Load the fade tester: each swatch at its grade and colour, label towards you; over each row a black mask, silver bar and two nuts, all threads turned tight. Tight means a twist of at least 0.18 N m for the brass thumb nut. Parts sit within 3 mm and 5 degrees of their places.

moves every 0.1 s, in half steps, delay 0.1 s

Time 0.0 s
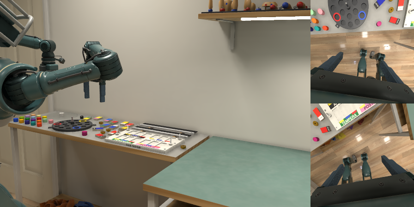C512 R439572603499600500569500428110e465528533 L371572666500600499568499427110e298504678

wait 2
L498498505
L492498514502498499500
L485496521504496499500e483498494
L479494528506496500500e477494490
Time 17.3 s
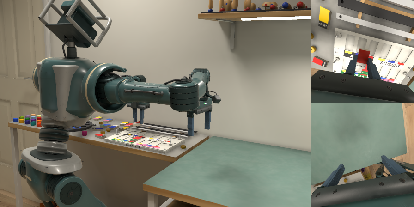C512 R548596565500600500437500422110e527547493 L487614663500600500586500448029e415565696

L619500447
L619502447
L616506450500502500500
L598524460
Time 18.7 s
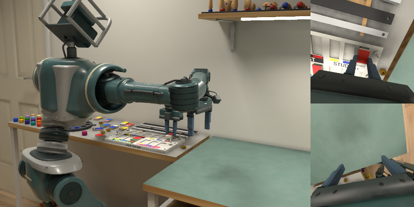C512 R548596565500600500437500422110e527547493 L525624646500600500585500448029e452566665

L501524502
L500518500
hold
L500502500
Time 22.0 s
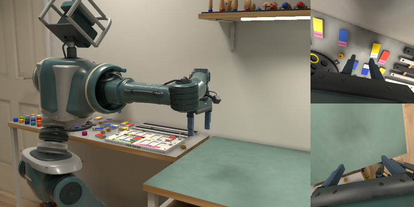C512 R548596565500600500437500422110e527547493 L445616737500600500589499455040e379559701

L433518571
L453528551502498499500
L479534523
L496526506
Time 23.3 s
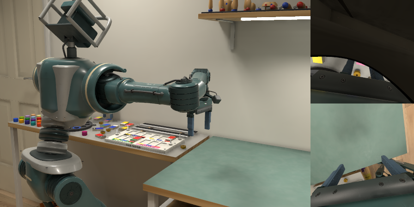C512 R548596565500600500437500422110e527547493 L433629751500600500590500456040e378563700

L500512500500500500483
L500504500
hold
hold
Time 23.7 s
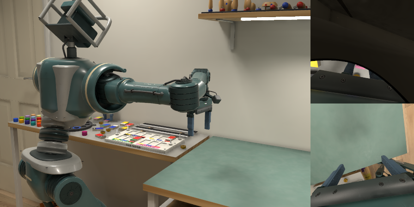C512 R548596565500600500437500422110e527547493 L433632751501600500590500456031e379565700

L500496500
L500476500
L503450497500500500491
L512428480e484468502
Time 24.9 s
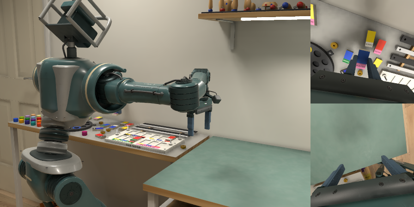C512 R548596565500600500437500422110e527547493 L452614719500600500589500454029e378560701

L568502388
L568500389497502499500
L568500388497502499500
L568500388500504500500e580510490
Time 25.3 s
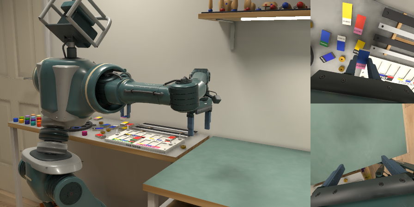C512 R548596565500600500437500422110e527547493 L466614695500600500588500453029e390562701

L566500388e590504484
L568500388500502500500
L568502388498502501500
L567500390497504499500
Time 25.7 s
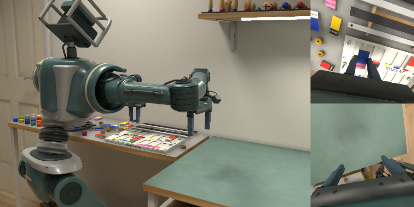C512 R548596565500600500437500422110e527547493 L480614670500600500587500451029e410564698

L568500388
L568500388e596502443
L564504394500502500500e591500436
L553522411e568508443
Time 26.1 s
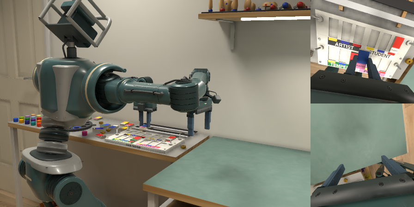C512 R548596565500600500437500422110e527547493 L494614646500600499586500449029e431566687

L539544435499502498500
L521548466
L506540489
L500522500
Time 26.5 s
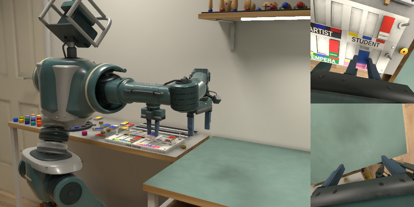C512 R548596565500600500437500422110e527547493 L503621631500600499586499448029e442569677

L499508503
hold
hold
L500512500
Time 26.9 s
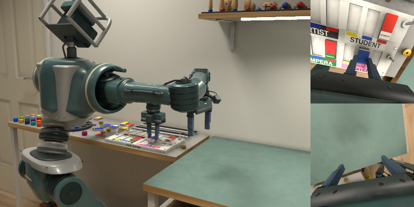C512 R548596565500600500437500422110e527547493 L503624631501600499585499448029e441571677

L500522500501502502500
L500524500
L501516502
L501510502
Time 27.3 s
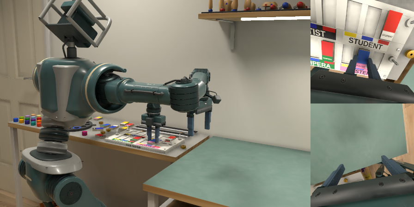C512 R548596565500600500437500422110e527547493 L503628631500600499585500447029e441572676

hold
hold
L500502500500500500510
L498502501500500500506
hold
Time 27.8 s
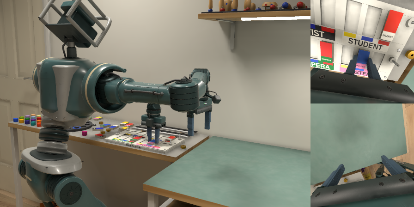C512 R548596565500600500437500422110e527547493 L503629631500600499585499447032e441573676

L500500500
L500488500
L500466500
L490446513
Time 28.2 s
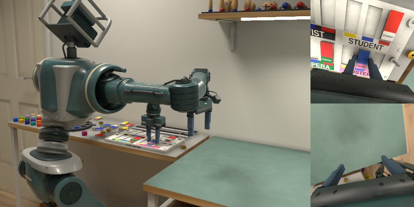C512 R548596565500600500437500422110e527547493 L503628631500600499585500447035e441573676

L472434532
L452446559500502500505
L434472584e423478567
L423492594500504500500
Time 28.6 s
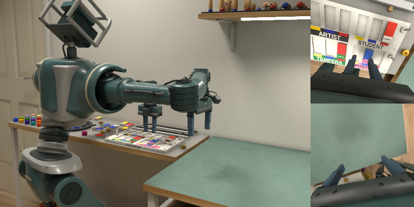C512 R548596565500600500437500422110e527547493 L497616638501600500585499447036e436568683

L420498598
L420500598500504500500
L418502599501504502500
L419502596501504502500
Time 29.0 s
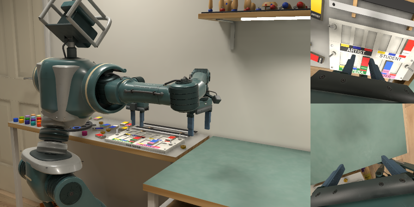C512 R548596565500600500437500422110e527547493 L481615659501600500583499445040e414566696

L420500598501504502500
L420500598500504500500e394480514
L420500598500504500500
L420500598501504502500
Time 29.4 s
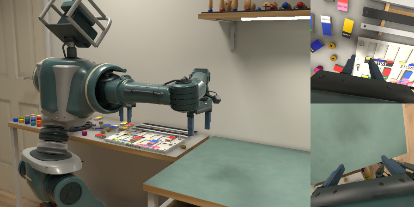C512 R548596565500600500437500422110e527547493 L464615680501600500582499442040e390563701

L419500596501504502500
L420500598500504500500
L419500596
L425506589500502500500
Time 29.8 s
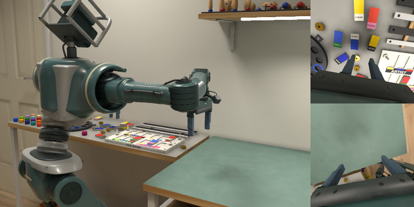C512 R548596565500600500437500422110e527547493 L447615701501600500580499440040e371560700

L437516576500504500500
L456528554
L480532525
L496528506
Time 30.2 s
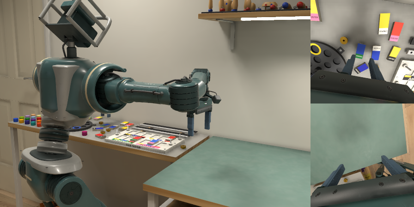C512 R548596565500600500437500422110e527547493 L434619718501600499579499438040e361558697

hold
hold
L500500500
hold
L500510500
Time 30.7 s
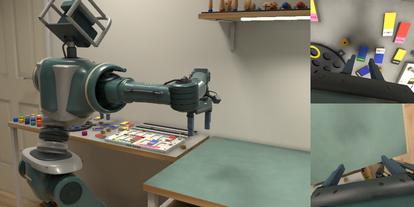C512 R548596565500600500437500422110e527547493 L433622719501600500579499438040e361559697

L502528499501500502500
L503542501e510506503
L501542502
L499530503
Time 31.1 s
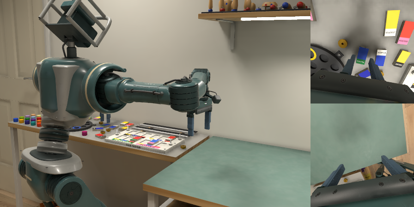C512 R548596565500600500437500422110e527547493 L433628718500600500579500438040e362560697

L500518500
L500508500502500499483
hold
L500500500500500500500
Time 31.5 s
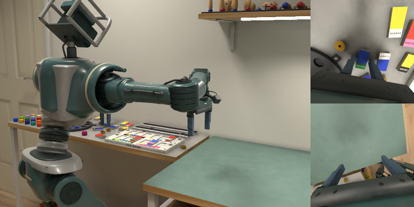C512 R548596565500600500437500422110e527547493 L433632719500600500579500438037e362561697

hold
hold
hold
L499486498500500500492
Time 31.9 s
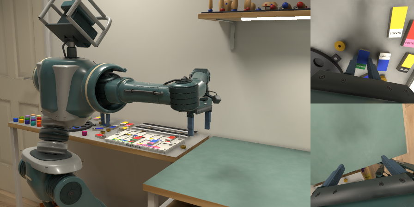C512 R548596565500600500437500422110e527547493 L433632719500600500579500438029e362561697

L499466498
L505442490
L516422474
L530428450500498500500
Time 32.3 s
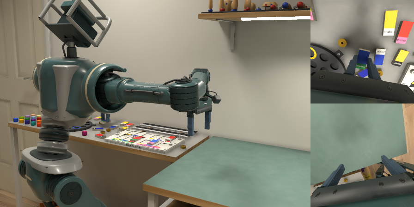C512 R548596565500600500437500422110e527547493 L434623717500600501579500438029e361559697

L548454419498496501500
L559478399498494501500e542502514
L563494392500494500500e555506515
L563500392500494500500
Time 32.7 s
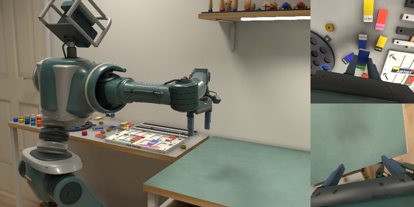C512 R548596565500600500437500422110e527547493 L444614699500600500581500441029e367558699

L562502390498494501500
L565500391497494499500
L564500389499494498500
L564502389500494500500e606514495
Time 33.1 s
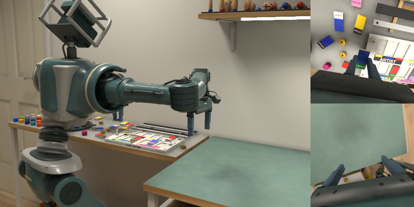C512 R548596565500600500437500422110e527547493 L457614676500600500583500444029e383562701

L564502389500494500500
L557514405
L542536426497496499500
L525548454
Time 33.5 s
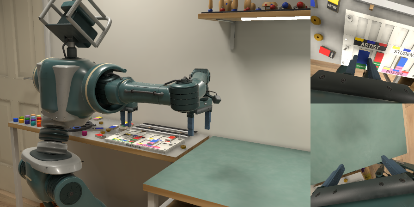C512 R548596565500600500437500422110e527547493 L469616654500600500585500447029e406566698

L512544480
L503530497
L499514503
hold
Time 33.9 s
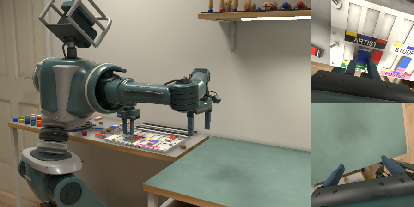C512 R548596565500600500437500422110e527547493 L472624649501600499585499448029e411571695

L500500500
hold
L500506500
L501516502503500501500
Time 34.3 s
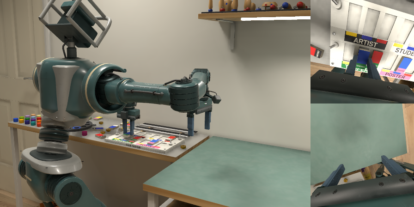C512 R548596565500600500437500422110e527547493 L472624650501600499585499448029e411571695

L501522502
L500520500
L500514500
hold
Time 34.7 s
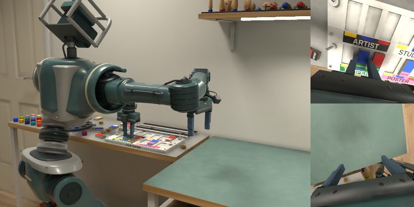C512 R548596565500600500437500422110e527547493 L472628650500600500585500448029e411573695

hold
L500500500500500500510
L500500500500500500506
hold
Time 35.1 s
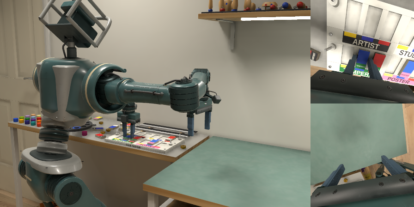C512 R548596565500600500437500422110e527547493 L472629650500600500585500448038e411573695

L500500500
L500496500
L500478500
L500458504
L495442526500502500500
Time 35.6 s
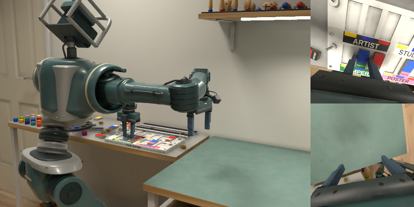C512 R548596565500600500437500422110e527547493 L472627650500600500585500448035e411573695

L490438551500504500505
L483456582500506500500e447462523
L477484606498508501500e431472521
L475498617498510501500e429482515
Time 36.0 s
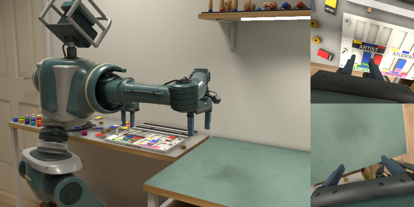C512 R548596565500600500437500422110e527547493 L470616660500600500584500446040e405566699

L476500619500510500500e435486510
L477500616502510499500e445486507
L476502615502510499500
L478512599500508500500
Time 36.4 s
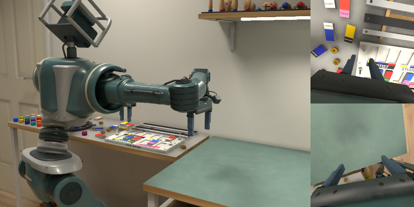C512 R548596565500600500437500422110e527547493 L465616686500600500580500440040e391562701

L482524576500506500500
L491532542
L498530516
L501520502
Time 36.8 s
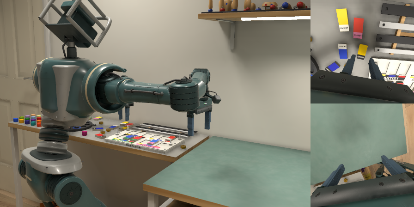C512 R548596565500600500437500422110e527547493 L462620702501600499577499436040e386563701

hold
hold
hold
L502518499
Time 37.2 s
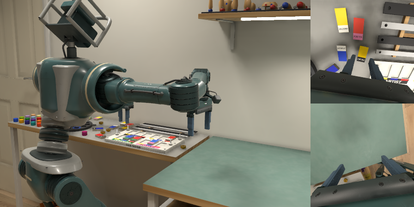C512 R548596565500600500437500422110e527547493 L462622702501600500577500436040e386564701

L502538499500502500500
L499544498
L500536500
L500524500
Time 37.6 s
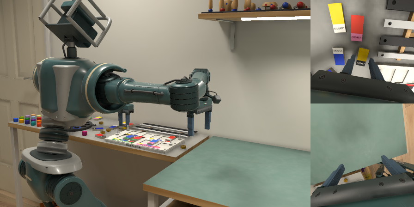C512 R548596565500600500437500422110e527547493 L462629702501600500576499436040e386566700

L500514500
hold
hold
L500500500500500500483
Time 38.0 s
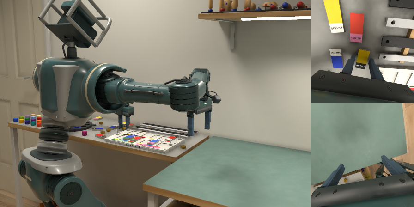C512 R548596565500600500437500422110e527547493 L462632702501600500576499436040e387567700

hold
hold
hold
L500498500
L500482500
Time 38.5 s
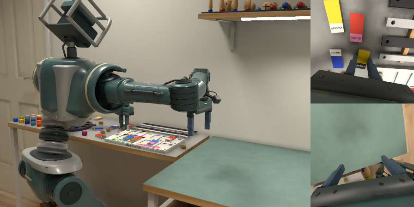C512 R548596565500600500437500422110e527547493 L462632702501600500576499436029e387567700

L501460497500498500492
L506438489e502472506
L512428476500496500500
L526436451500492500500
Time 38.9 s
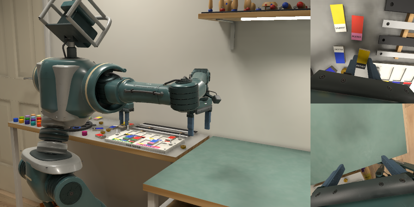C512 R548596565500600500437500422110e527547493 L462624701501600500577499436029e386564701

L537456425498488501500
L547480411498486501500
L549502410500484500500
L536528432500488500500
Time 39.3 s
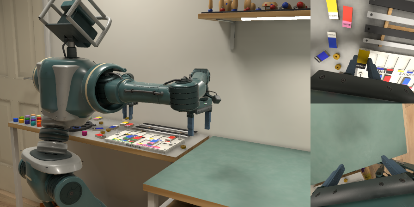C512 R548596565500600500437500422110e527547493 L470614687501600500582499443029e395562701

L521548460500494500500e527520492
L510548481e513516495
L502534495
L500516500
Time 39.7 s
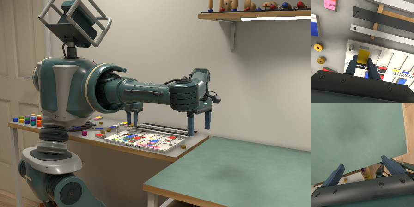C512 R548596565500600500437500422110e527547493 L475622676500600500585500447029e402566699

hold
L500500500
L500500500500498500500
hold
hold
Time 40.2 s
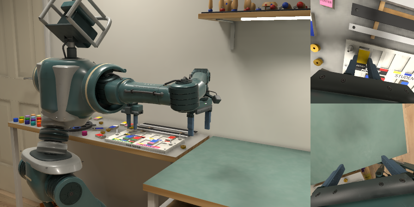C512 R548596565500600500437500422110e527547493 L475624676500600500585499448029e402567699

L501510502
L501522502
L501524502
L500518500
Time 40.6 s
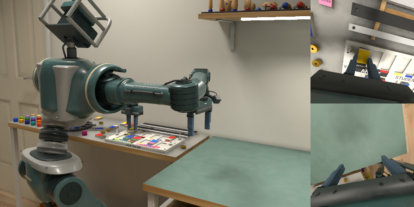C512 R548596565500600500437500422110e527547493 L475626677500600500586499448029e402568699

hold
hold
hold
L500500500
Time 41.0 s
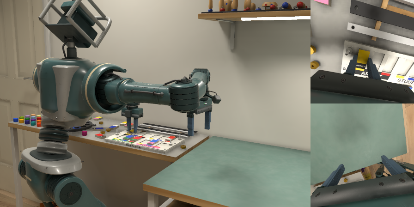C512 R548596565500600500437500422110e527547493 L475629677500600499585499448029e402569698

L500500500499500498510
L500500500499500498506
hold
hold
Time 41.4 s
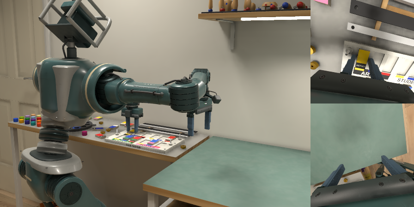C512 R548596565500600500437500422110e527547493 L475629677501600499585499448036e402569698

L500498500
L500480500
L497458503
L485440521
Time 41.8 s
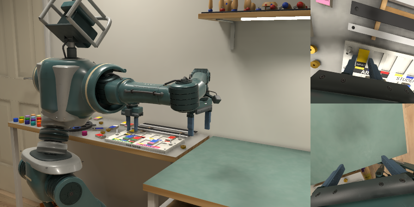C512 R548596565500600500437500422110e527547493 L475626677501600499585499448035e402569699

L469438542500500500505
L451458566
L437484585501498502500e428478509
L428498597e422480505
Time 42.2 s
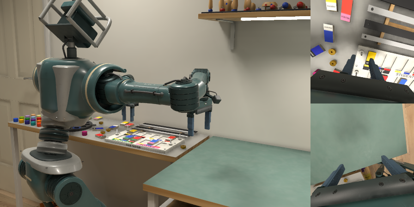C512 R548596565500600500437500422110e527547493 L467616688501600500586499448040e394563701

L428500597500498500500
L428500597500498500500
L428500597500496500500
L428500597
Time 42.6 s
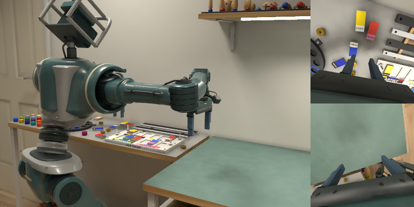C512 R548596565500600500437500422110e527547493 L452615709501600500586499450040e378560701

L428500595
L429500594501498502500
L429500594e474490493
L428500597500496500500e481490495
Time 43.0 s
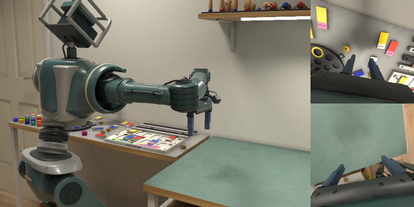C512 R548596565500600500437500422110e527547493 L437616730500600500587499451040e368559699

L430500596e490492497
L429500594e503494503
L431502593503498501500
L443512578
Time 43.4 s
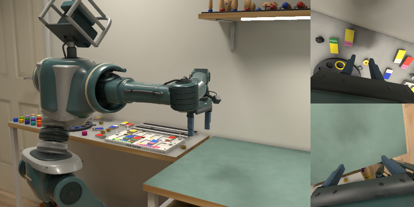C512 R548596565500600500437500422110e527547493 L422616750501600499588499453040e366557699

L457524560
L477530535500500500500
L492530514
L501518502
